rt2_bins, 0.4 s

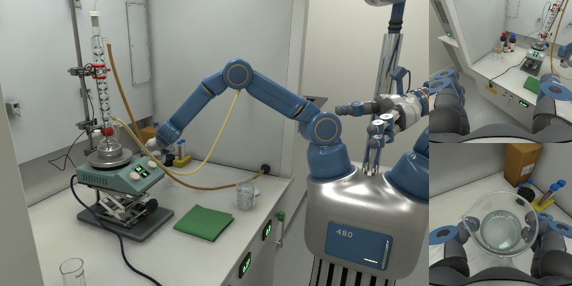R 137 -790 161, -47 -67 -57, -82 58 0, 65, tips 0 -43 115, 15 45 117, -16 45 117. L 416 -35 448, 50 -81 -29, -83 -55 10, 115, tips 0 72 116, 15 -71 117, -15 -71 117. Camera 1144 0 637, -84 -43 -34, -46 89 0

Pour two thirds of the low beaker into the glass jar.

0 135 192 156 128 128 75 142 128 128 128 128 128 128 128 128 128 128 128 128 128 128 128 0 128 128 128 128 128 128 128 128 128
